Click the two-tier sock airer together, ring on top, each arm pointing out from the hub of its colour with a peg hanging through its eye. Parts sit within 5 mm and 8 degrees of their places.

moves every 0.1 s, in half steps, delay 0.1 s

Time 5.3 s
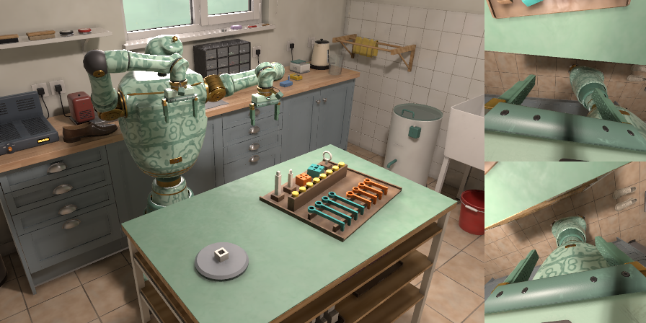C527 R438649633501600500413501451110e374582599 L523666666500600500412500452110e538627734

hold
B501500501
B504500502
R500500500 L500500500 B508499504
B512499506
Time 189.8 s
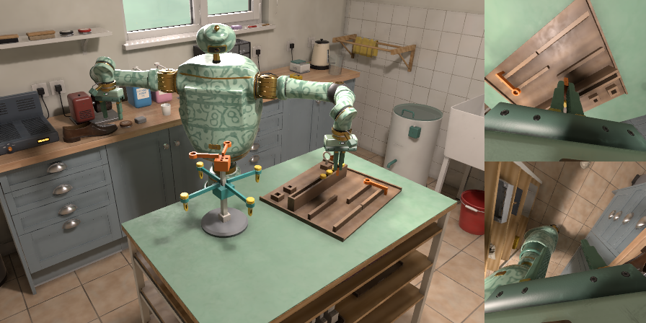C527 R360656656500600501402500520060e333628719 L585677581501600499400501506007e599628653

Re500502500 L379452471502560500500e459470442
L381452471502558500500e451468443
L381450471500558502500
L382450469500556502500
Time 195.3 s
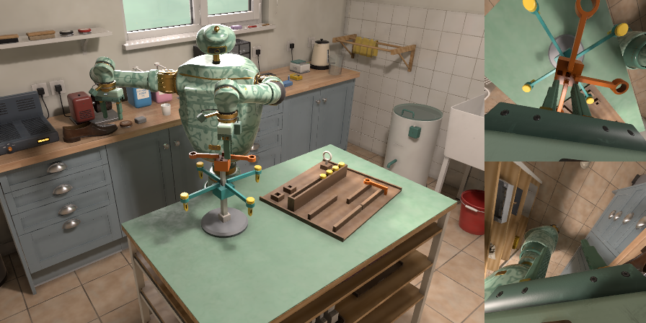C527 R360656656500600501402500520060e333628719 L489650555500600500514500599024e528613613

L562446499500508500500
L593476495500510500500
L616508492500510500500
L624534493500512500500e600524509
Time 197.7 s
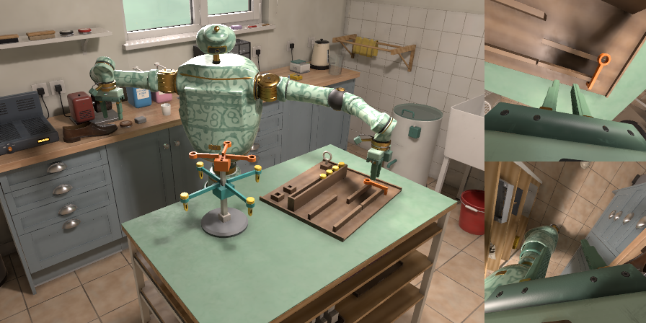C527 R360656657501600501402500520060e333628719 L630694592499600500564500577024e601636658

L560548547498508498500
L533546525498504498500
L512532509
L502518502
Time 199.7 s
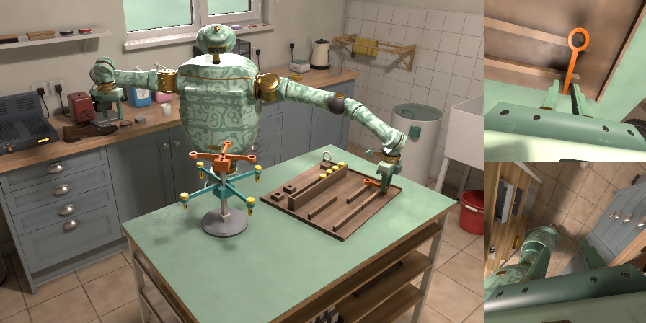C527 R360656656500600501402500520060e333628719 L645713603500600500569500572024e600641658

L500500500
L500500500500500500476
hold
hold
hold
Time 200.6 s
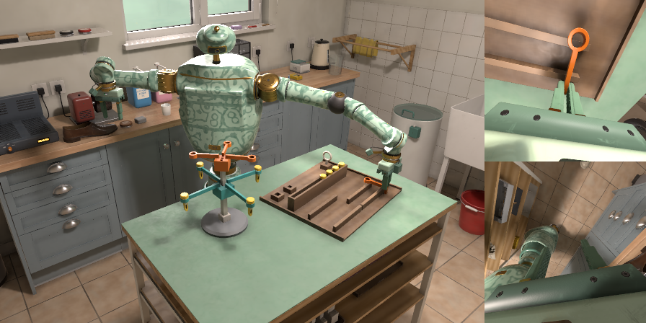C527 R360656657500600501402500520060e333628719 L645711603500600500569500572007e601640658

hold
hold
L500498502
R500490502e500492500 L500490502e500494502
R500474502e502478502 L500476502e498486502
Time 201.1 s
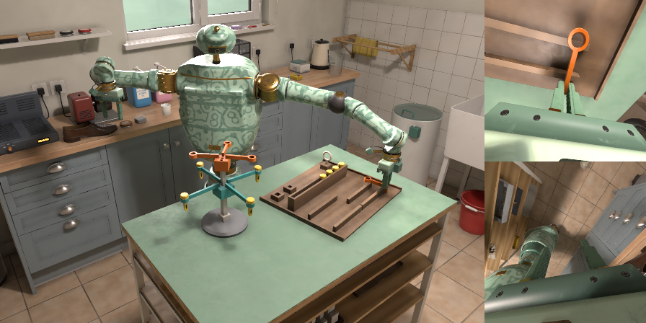C527 R360656657500600501402500520060e333628719 L645711603500600500569500572007e601640658

R502458502e502462502 L499462504e498474502
R501448504e502454502 L500450502e498468502
R500446502e502452500 L500446502e498468502
R498450500e502454500 L500450502e498468502
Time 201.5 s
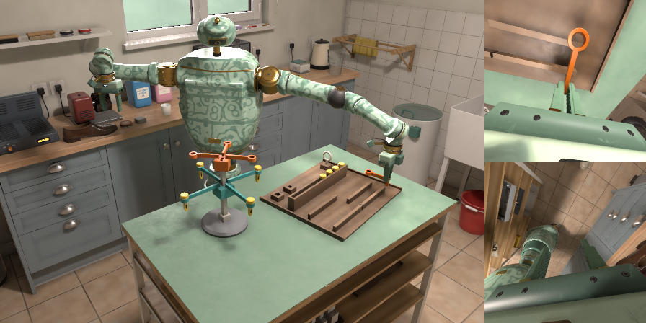C527 R360646657501600501402500520060e333621719 L645701603500600500569500572007e600635659

R500454500e502456500 L500456502e494470499
R500458500e502460500 L500460500e493472494
R500460500e502458500 L500462500e491472494
R500468498e501458504 L498468500e489474492
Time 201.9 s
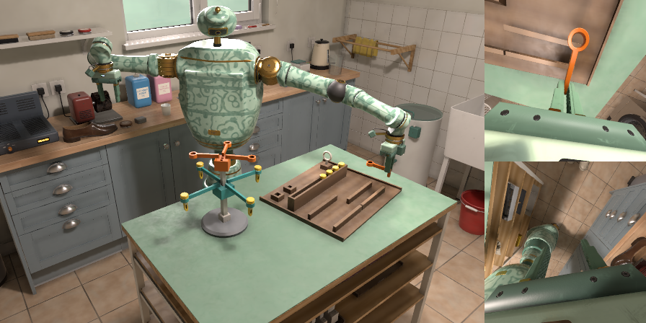C527 R360636657501600501402500520060e334611719 L645691603500600500569500572007e599628659

R500482498e501472504 L498482502502500500500e489488492
Le495500495
hold
R498498500
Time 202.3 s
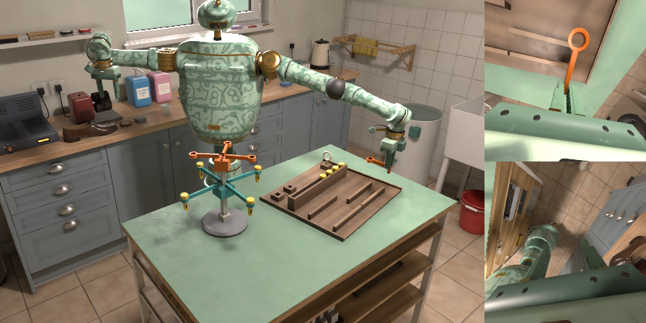C527 R360633657501600501402500520060e334605719 L644688603500600501569499572007e597625657

hold
hold
B501499501
B504496506
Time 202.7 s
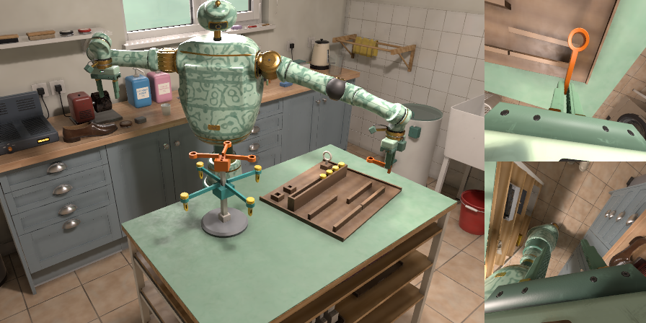C527 R360633657500600501402500520060e334605719 L644687603500600501569500572007e598625657

B507491512
B511486518
B516482523
B519478529
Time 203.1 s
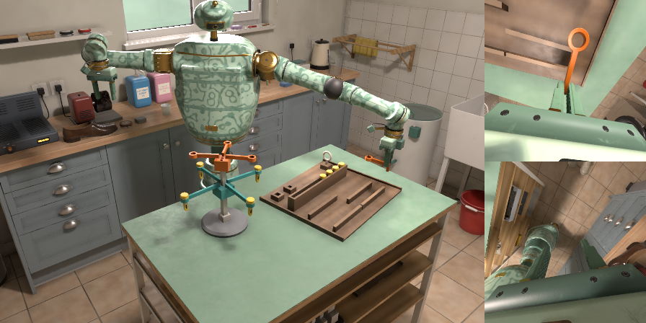C527 R358633651500600501401500517060e330605712 L644688607500600501567500574007e595625660

B522474535
B525471538
B528468542
B530466545
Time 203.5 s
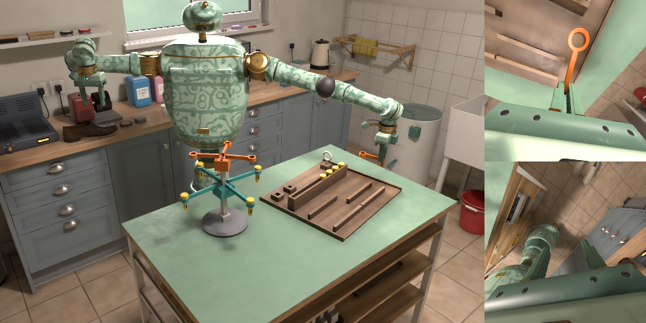C527 R352633629500600501400500505060e318605690 L641688620500600500558500582007e588625665

B532464547
B533462549
B533463550
B533463550
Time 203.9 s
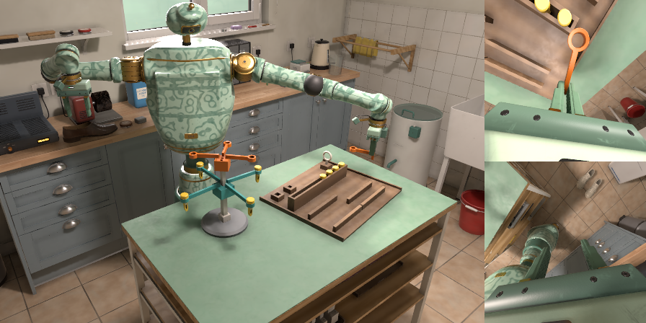C527 R347633600500600501400500490060e306605657 L635687634500600501545500589007e576625672

B532463548
B531465546
B530467544
B527469541
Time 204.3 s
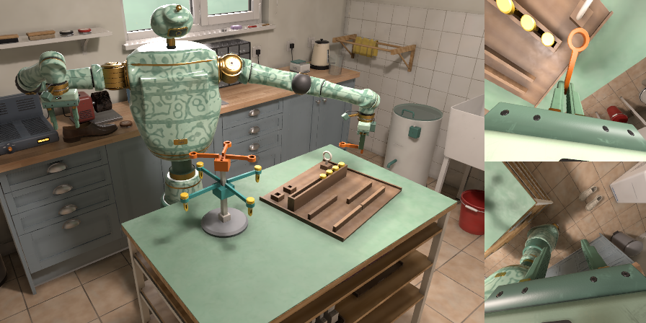C527 R348633572500600501403500475060e298605621 L627687648500600500531500595007e563625676

B524472537
B522475533
B518479528
B514483522
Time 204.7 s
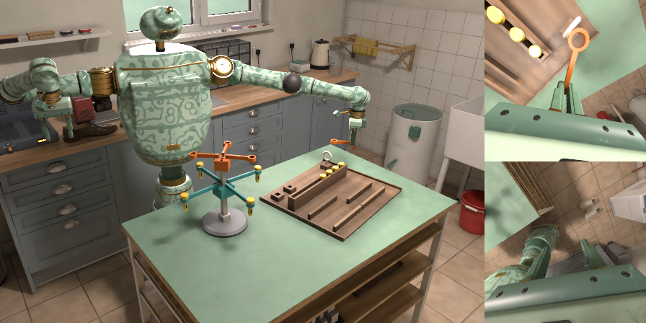C527 R351633551500600501406500465060e296605593 L620687658500600500520500598007e552625679

B511487516
B507492510
hold
hold
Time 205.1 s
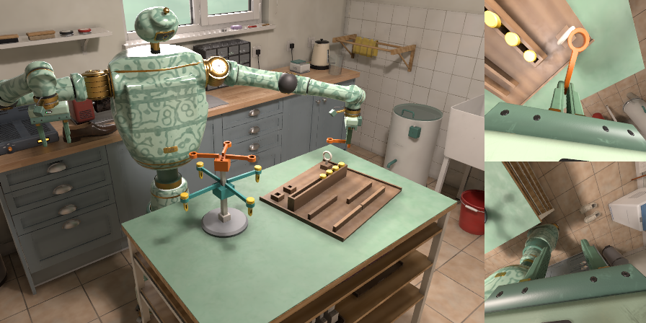C527 R352633543500600501408500461060e296605580 L617687661500600501516499599007e548625679

hold
hold
hold
L492494488500496500500
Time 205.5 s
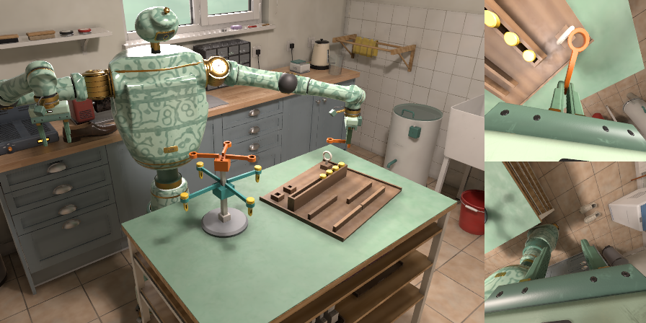C527 R353633543500600501408500461060e296605580 L617687661500600500516500599007e547625679

L483488472500492500500
L466476448500484500500
L449466424500476502500
L436460407500472502500
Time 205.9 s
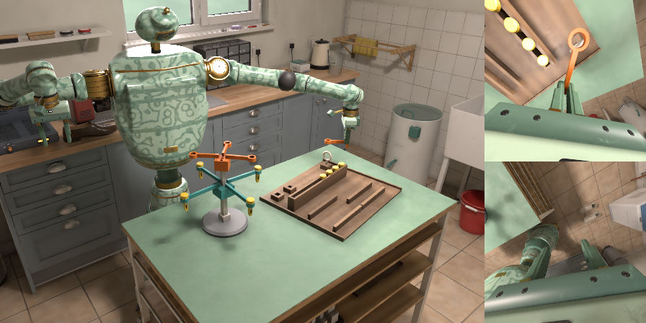C527 R353633543500600501408500461060e296605580 L612684652501600501507499600007e547623684

L427458399498470502500
L423456398498468502500
L423456400500468502500
L423456400500468502500
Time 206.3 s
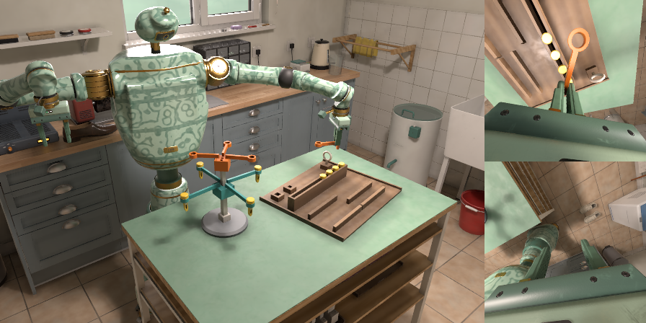C527 R353633543500600501408500461060e296605580 L596675630501600500483500599007e547621685

L421454402500468502500
L416454403500468502500
L415454407500468502500
L413454410500468502500
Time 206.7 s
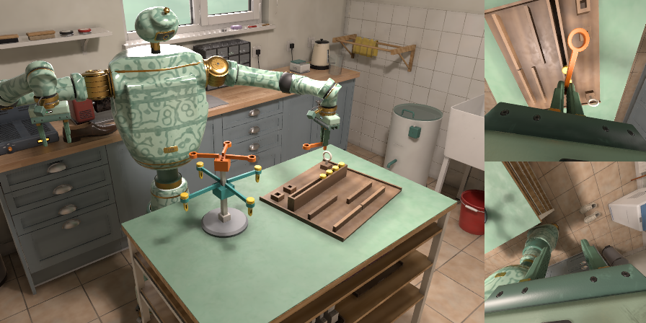C527 R353633543500600501408500461060e296605580 L578665609500600500459500591007e548623675

L410454412500468500500
L407454415500468500500
L405454419500468502500
L402454422500468502500
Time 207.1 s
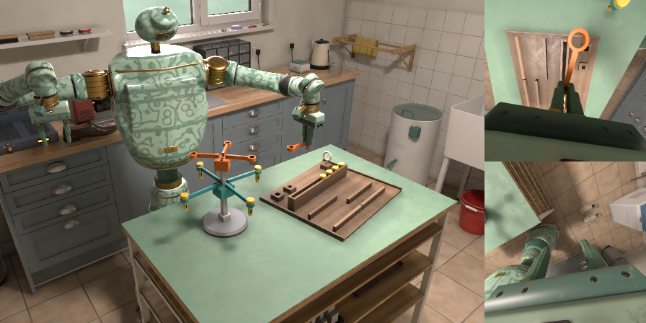C527 R353633543500600501408500461060e296605580 L558656590501600500438500579007e548622660

L401454426500468500500
L398456432500466500500
L393456435500466502500
L392456439500468502500
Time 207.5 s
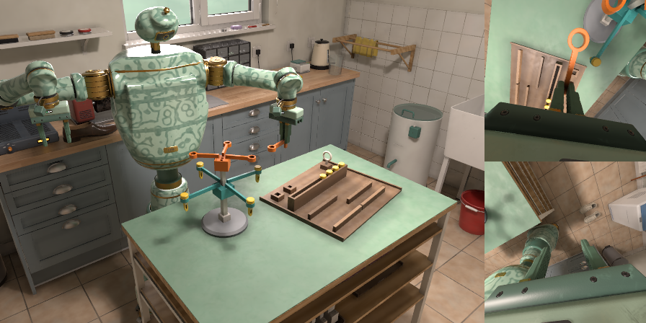C527 R353633543500600501408500461060e296605580 L535646573501600500421501561007e544614643

L390456442500468500500e459458424
L388456448500468500500
L386458451498468502500
L381464455498468502500
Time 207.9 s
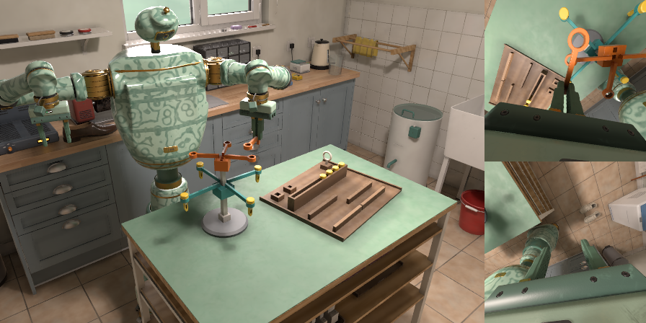C527 R353633543500600501408500461060e296605580 L511636560501600501408501539007e535604626

L382476457500470500500
L395502464500474500500e440488445
L418528471498478502500
L453546482498488502500
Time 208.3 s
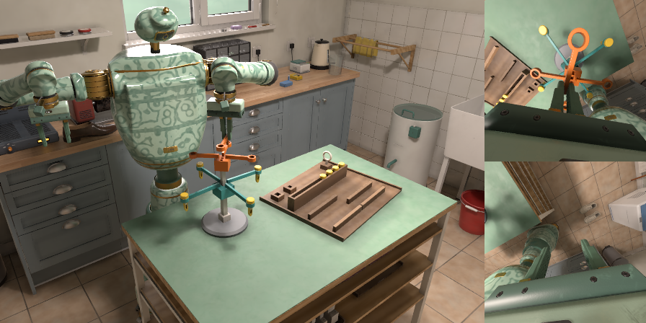C527 R352633543500600501408500461060e296605580 L486634551502600501402501518007e521596613

L483552494500496502500
L496540499500498502500
L500520500
L500508502
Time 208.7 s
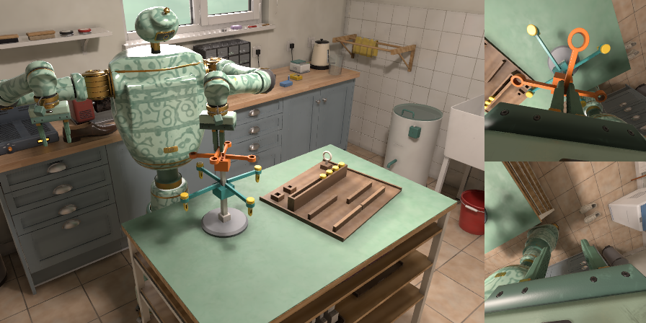C527 R353633543500600501408500461060e296605580 L482644549501600501401501514007e518601609

L500506502
hold
hold
hold
hold
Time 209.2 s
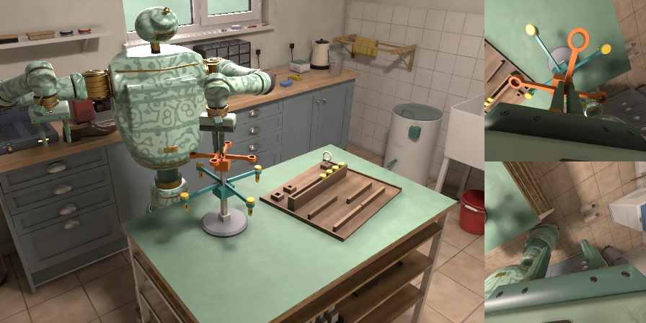C527 R352633543500600501408500461060e296605580 L482645550501600500401501514007e519603609

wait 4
L505502507
L509506514498498502500
L508506512
L503504505500500500500
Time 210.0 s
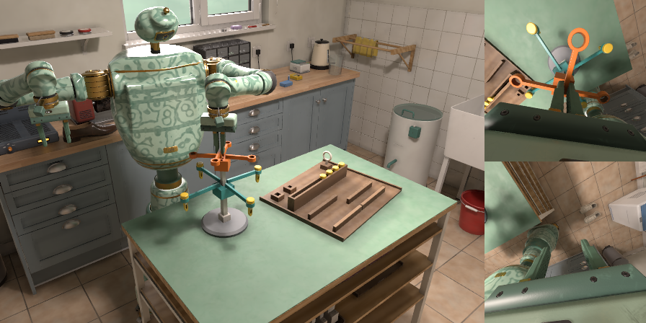C527 R352633543500600501408500461060e296605580 L483645551500600500401501514007e521603611

L498506500
L498508500
L500508502
L502508502
